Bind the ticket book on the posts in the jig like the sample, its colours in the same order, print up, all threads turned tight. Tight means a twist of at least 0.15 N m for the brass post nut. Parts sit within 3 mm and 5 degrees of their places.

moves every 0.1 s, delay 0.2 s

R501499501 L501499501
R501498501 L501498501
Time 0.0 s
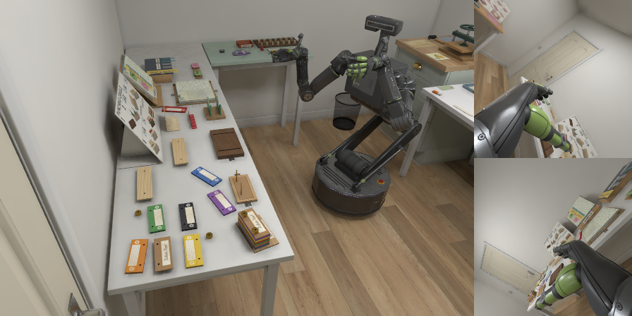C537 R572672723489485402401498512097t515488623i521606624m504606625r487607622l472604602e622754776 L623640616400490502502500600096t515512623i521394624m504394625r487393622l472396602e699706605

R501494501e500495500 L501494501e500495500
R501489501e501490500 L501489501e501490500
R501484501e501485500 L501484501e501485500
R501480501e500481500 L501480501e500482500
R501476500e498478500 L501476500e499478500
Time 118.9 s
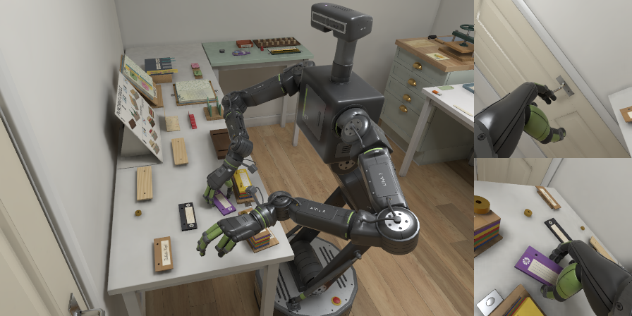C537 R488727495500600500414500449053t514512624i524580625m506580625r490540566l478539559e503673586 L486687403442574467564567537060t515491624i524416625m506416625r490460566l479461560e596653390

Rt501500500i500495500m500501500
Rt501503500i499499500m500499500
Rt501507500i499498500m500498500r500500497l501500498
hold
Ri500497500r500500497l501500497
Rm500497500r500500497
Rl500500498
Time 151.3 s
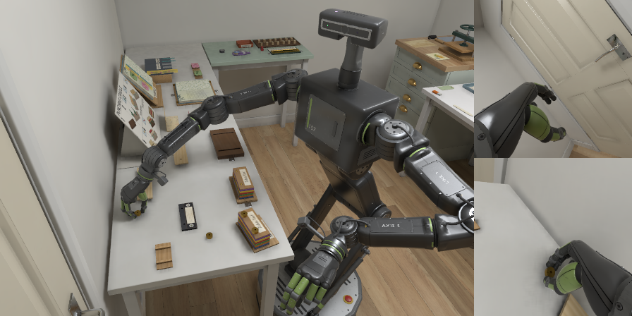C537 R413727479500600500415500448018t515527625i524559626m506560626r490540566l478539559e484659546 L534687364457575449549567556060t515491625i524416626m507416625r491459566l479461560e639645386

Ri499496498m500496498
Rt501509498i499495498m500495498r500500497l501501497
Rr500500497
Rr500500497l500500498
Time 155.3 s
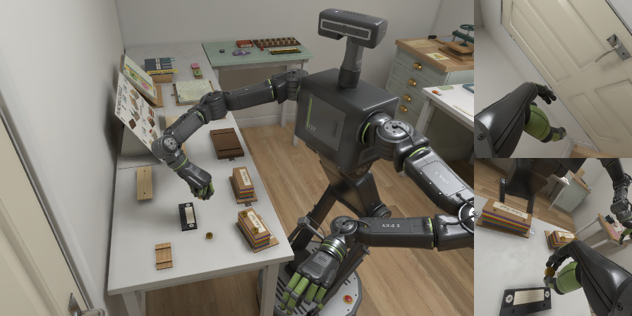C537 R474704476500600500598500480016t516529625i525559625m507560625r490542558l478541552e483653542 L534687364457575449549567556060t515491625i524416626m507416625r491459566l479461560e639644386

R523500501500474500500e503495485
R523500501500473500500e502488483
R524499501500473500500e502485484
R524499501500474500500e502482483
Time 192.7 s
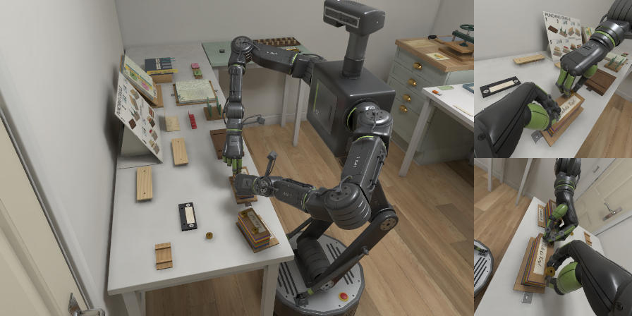C537 R504710521500600500490500401017t514529624i523561625m506561625r490542558l478541553e511624610 L515711501515570570597502478000t516459624i524449626m506454620r490459561l478460555e570647404

R501499500500522500500t501506499i500497499
R501499500500527500500m500494498r500500499l500500499
R500499500500538500500e497527496 Le501507501
R500499500500548500500r500501499
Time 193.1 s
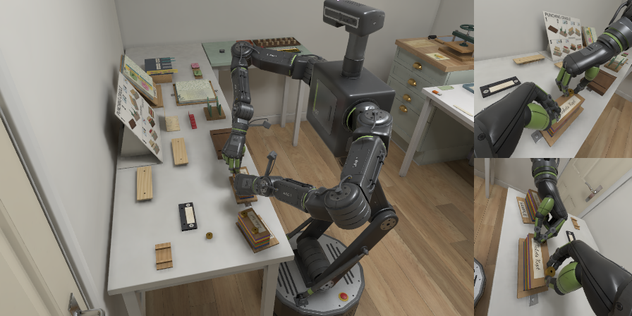C537 R504710521500600500453500411017t514530624i524560625m506561626r490542559l479541553e511633613 L515712501515570570597501478000t516459624i524449626m506455620r490459561l478460555e570647404

R500499500500554501500e490526467
R500499500500556501500
R499499500501556500500e491522449
R500499501501552500500t501505499i500498500m500496498
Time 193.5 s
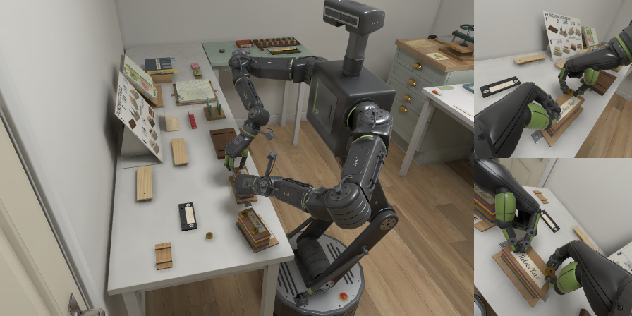C537 R504710521500600499409500458017t514530624i524561625m506561626r490543558l478541553e509641607 L515711501515570570597501478000t516459624i524449626m506454620r490459561l478460555e570647404

R501498501501532500500t500502500i500499500m500499500 Lt500495499
R501499501501512500500t500499500i500502500m500502500
R500499501t500497500i500504500m500504500
Rt501496500i500505500m500504500
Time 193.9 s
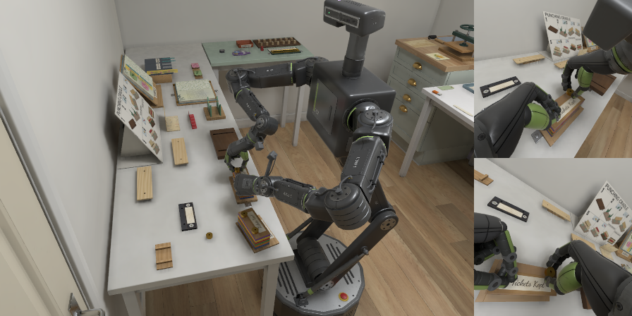C537 R504710521500600499401500515018t514528625i524560625m506562626r490543558l478541553e506649590 L515711501515570570597501478000t517459624i524449626m506454620r490459561l478460555e570647404

hold
Rt501500500i500503500m500503500r500500502l500500502
Rl500499504
Rr500497504
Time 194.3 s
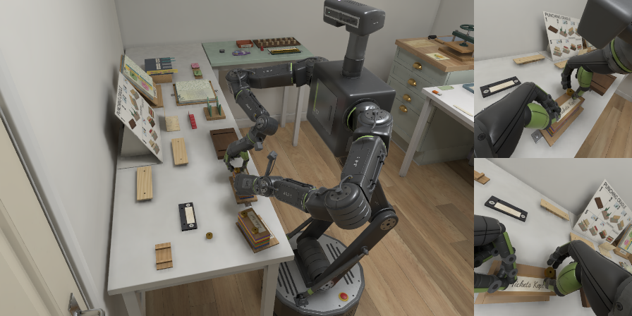C537 R504710521500600500401500516026t514525625i524565625m506566626r490543558l478541553e506650589 L515711501515570570597502478000t517458624i524449626m506454620r490459561l478460555e570647404

Rr500498504l500500503
R501500500500494500500r500500503
R501500500500474500500r500501503l501500502e500485522
R501499500500455500500r500500502
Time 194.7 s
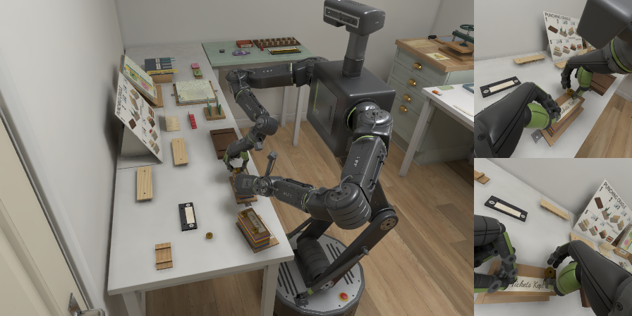C537 R504710521500600500401500515027t515526625i524567625m506568626r490540563l478540557e506650589 L515711501515570570597502478000t517458624i524449626m506454620r490459561l478460555e570647404

R501499501500446500500
R501499501500444500500r500499501l500499501e511478548
R502500500500446499500
R502499500500450499500r500500501e509473522 Lt500496498
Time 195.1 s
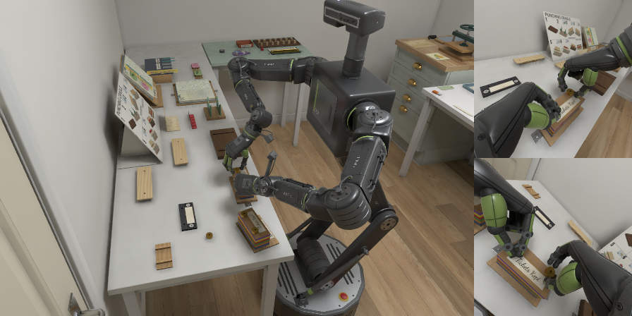C537 R504711521500600501413500452027t515526625i524567625m506568626r490541565l479540559e508643603 L515711501515570570597502478000t517458624i524449626m506454620r490459561l478460555e570648404

R500498499499467500500
hold
hold
R500499500499500500500
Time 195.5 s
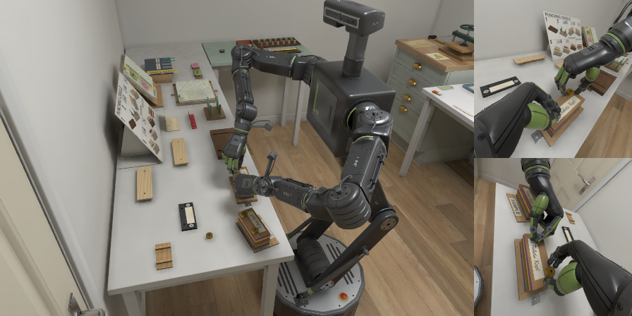C537 R504710521500600501454501411027t515526625i524567625m506568626r490540566l478539559e511633613 L515711501515570570597501478000t517459624i524449626m506455620r490459561l478460555e570647404

hold
hold
hold
Re501509503
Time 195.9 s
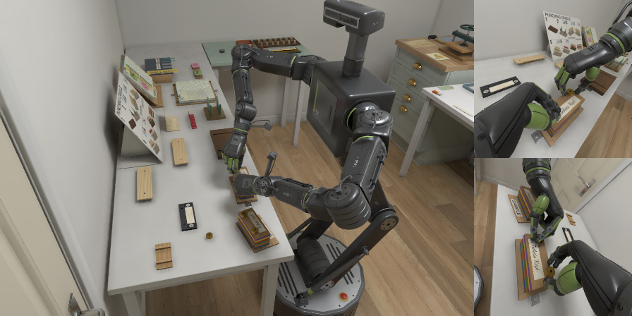C537 R504710521500600500454500411027t515526625i524567625m506568626r490540566l478539559e512633614 L515711501515570570597501478000t517459624i524449626m506455620r490459561l478460555e570648404

Re503520506
Re505527509
Re506529508
Re507528507
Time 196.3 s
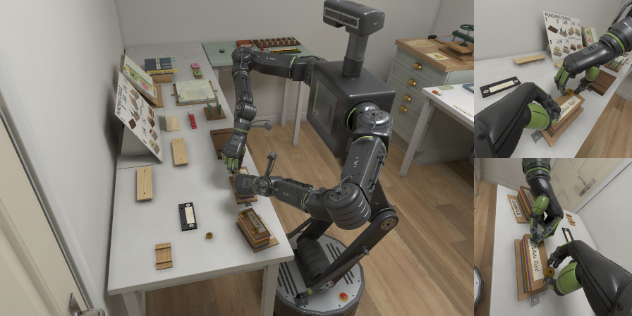C537 R504710521500600500454500411027t515526625i524567625m506568626r490540566l478539559e512637615 L515712501515570570597502478000t517459624i524449626m506455619r490459561l478460555e570648404

Re507528505
R500499499e507526504
Re506521502
R500499500
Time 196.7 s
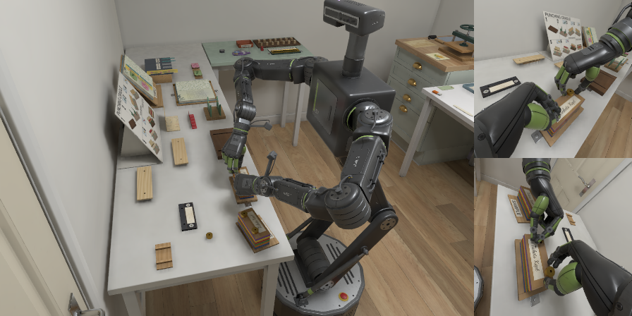C537 R504710521500600500454500411027t515526625i524567625m506568626r490540566l478539559e515649618 L515712501515570570597502478000t517459624i524449626m506455619r490459561l478460555e570647404

hold
hold
hold
R502500499500485500500e495481499
R503500499501471500500e491465498
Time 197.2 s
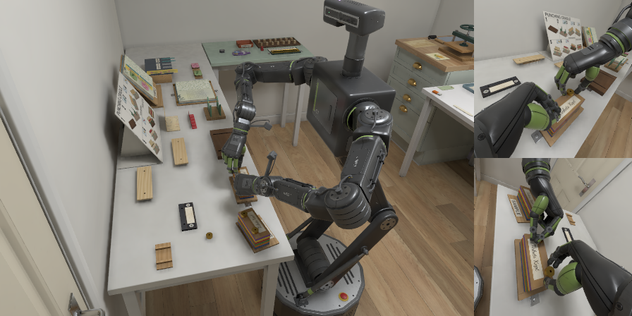C537 R504710521500600500454500411027t515526625i524567625m506568626r490540566l478539559e517654619 L515712501515570570597501478000t517459624i524449626m506455620r490459561l478460555e570647404

R501499500500466500500e490460492
R500499500500466500500 Lt500495499
R498499501500467500500
R500499500500467500500
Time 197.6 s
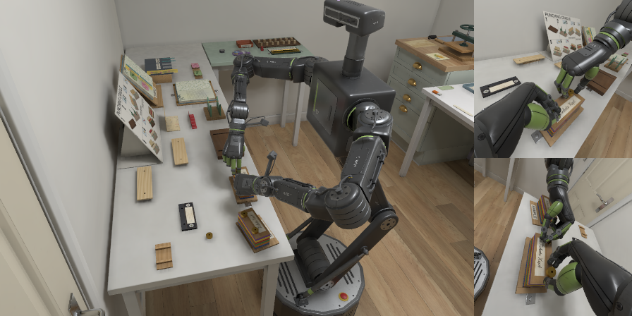C537 R504711521500600501486501401027t515526625i524567625m506568626r490540566l478539559e514643617 L515712501515570570597501478000t517459624i524449626m506455620r490459561l478460555e570647404

R501499500500463500500
R501499500500456499500
R501499499500450499500e490511466
R501499499500447500500
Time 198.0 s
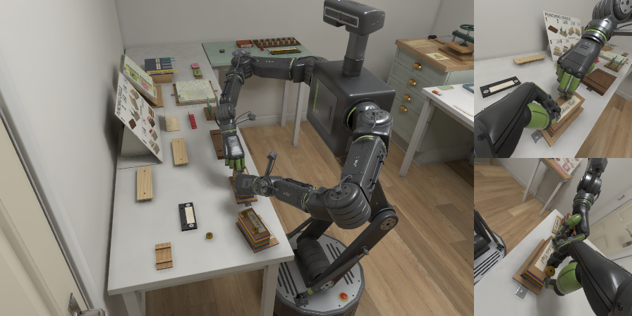C537 R504710521499600501536501407027t515526625i524567625m506568626r490540566l478539559e511644612 L515712501515570570597501478000t517459624i524449626m506455620r490459561l478460555e570647404

R500500500500445500500e490501452
R500500500500444500500
R500499500500444500500
R500499500501444500500e499495452
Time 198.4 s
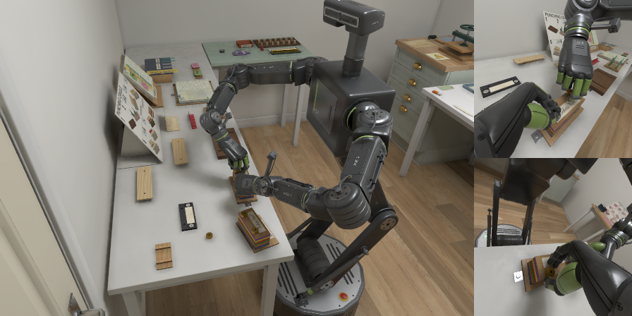C537 R504710521500600500595500468027t515526625i524567625m506568626r490540566l478539559e506647590 L515712501515570570597501478000t517459624i524449626m506455620r490459561l478460555e570647404

R499500501501451501500t500506499i500496500m500494499
R499500501501471501500t500506499
R500500501t500505500i500496500m500494500 Lt500496499
Rt500499500i500496500m500495500
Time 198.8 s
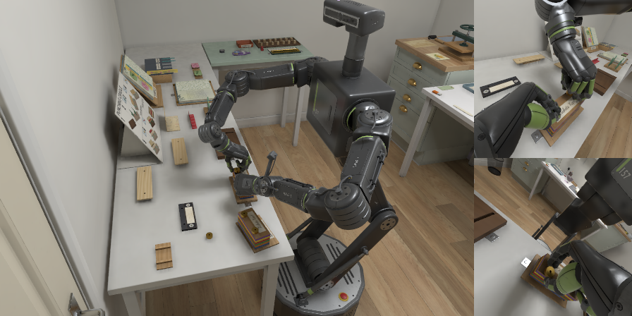C537 R504710521501600500591500541021t515529624i524565625m506564625r490540566l478539559e506646575 L515711501515570570597502478000t517458624i524449626m506454620r490459561l478460555e570648404

R500500501500500501500i500496500m500501500
R500500501i500495500m500501499
Rt500503500i499500500m500498499
Rt501506499i499499499m500495499r500500498l500500499
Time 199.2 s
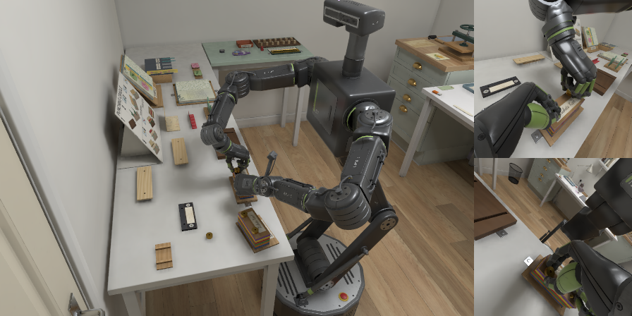C537 R504710521500600500590500544019t515528624i524561625m506561626r490540566l478539559e506646574 L515711501515570570597502478000t517458624i524449626m506454620r490459561l478460555e570647404

Rr500500497l501500498
R500500500500507500500i500497499l501500497
R501500500500527500500t500505499r500500497e499502518
R501500500500546500500l500501498
R500499501499554500500t500506499m500495499r500501498l500501498e501504546
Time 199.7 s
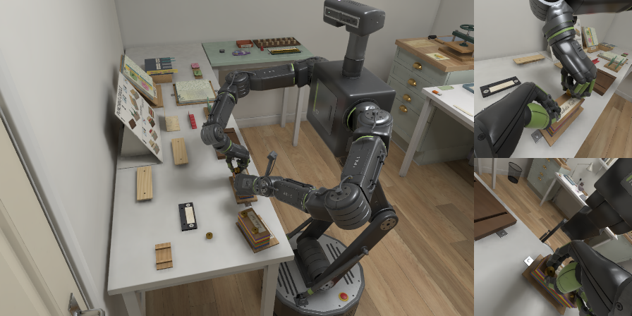C537 R504710521500600500592500540017t515530624i524561625m506562626r490540563l479539557e506646575 L515711501515570570597502478000t517458624i524449626m506454620r490459561l478460555e570648404

R500499501499556500500i499497499m500495498r500501498
R501499500500556500500t501507498r499501498l500501498e507499551
R501500500500556500500m499494497r499501498
R501500500500556501500t502507498r500501498l500501498e512491548
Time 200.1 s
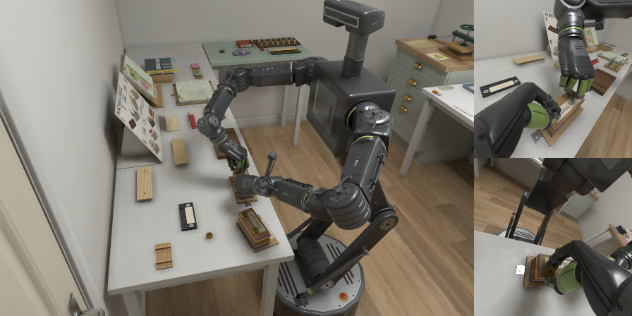C537 R504710521500600500594500467017t514530624i524560625m507562626r491541561l479540555e506648593 L515711501515570570597502478000t517458624i524449626m506454620r490459561l478460555e570648404

R501499500499552501500r500501498e510480537
R501499500499541500500e505470520
R501499500499532500500e502468509
R500500500500528500500e501468502
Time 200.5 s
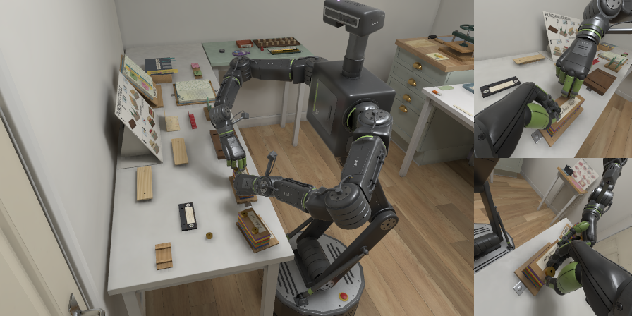C537 R504710521500600501541501409017t514530624i524560625m506561625r490542558l478541553e511643611 L515711501515570570597501478000t517458624i524449626m506454620r490459561l478460555e570647404

R500500500500526500500
R501499500500525500500
R501499500500525500500
R500499500500525500500
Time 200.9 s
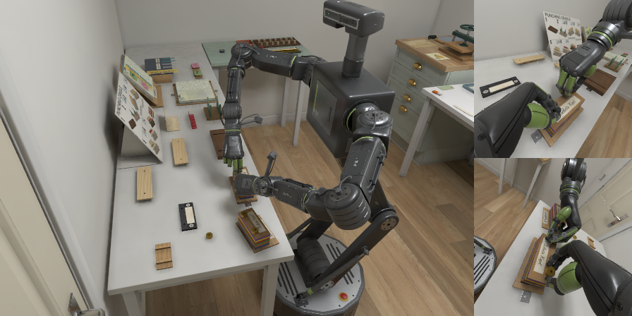C537 R504710521500600500498500400017t514530624i524560625m506561625r490542558l478541552e511630613 L515712501515570570597502478000t517459624i524449626m506454620r490459561l478460555e570648404

R500499500500526500500
R500499500500531500500
R500499500500540500500
R499499500500548501500e493524479
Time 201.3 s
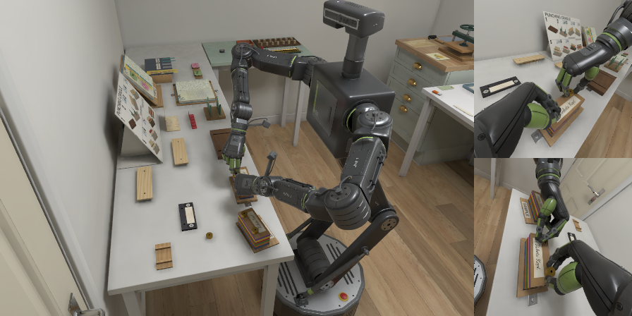C537 R504710521500600500457500409016t514530624i524560625m506562626r490542558l478541552e512636614 L515711501515570570597501478000t517458624i524449626m506455620r490459561l478460555e570648404

R498499501500553501500
R499499500500555500500 Li500502499
R500500500500556500500e491522449 Lt499496498
R501499499501549500500t502505499i499498499m500498499
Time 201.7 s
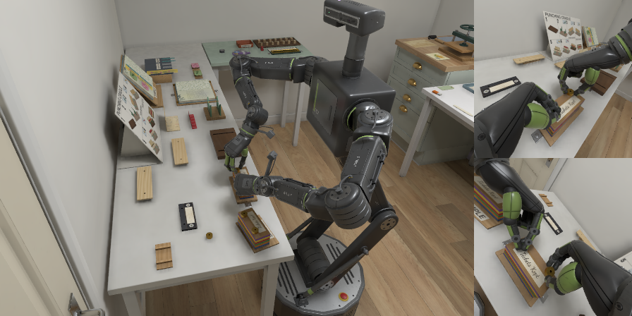C537 R504710521500600500413500451017t513530624i524561625m506561625r490542558l478541552e509644607 L515711501515570570597501478000t517458624i524449626m506454620r490459561l478460555e570647404

R501499499501529500500t501501500i500499500m500499500
R501499499501510500500t501499500i500502500m500502500
Rt501497500i500504500m500504500
Rt501497500i500504500m500504500
